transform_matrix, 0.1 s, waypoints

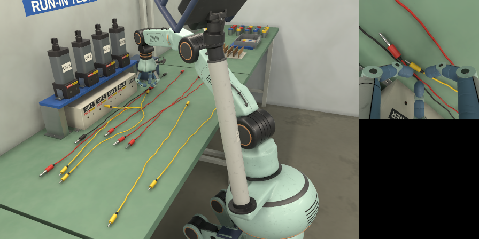R 622 -113 43, 3 -5 -100, -58 81 -5, 24, tips 0 -20 133, 17 10 133, -17 10 132. Base. Camera -434 888 631, 57 -67 -48, -77 -64 -3
matrix: -0.814 -0.580 0.027 0.622 -0.581 0.813 -0.048 -0.113 0.006 -0.055 -0.998 0.043; gripper: 0.024; thumb: 0.000 -0.020 0.133; index: 0.017 0.010 0.133; middle: -0.017 0.010 0.132
base: 0.000 0.000 0.000

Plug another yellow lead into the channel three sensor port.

matrix: -0.535 -0.845 0.005 0.636 -0.845 0.534 -0.012 -0.109 0.008 -0.011 -1.000 0.042; thumb: 0.000 -0.020 0.132
base: -0.001 0.000 0.000
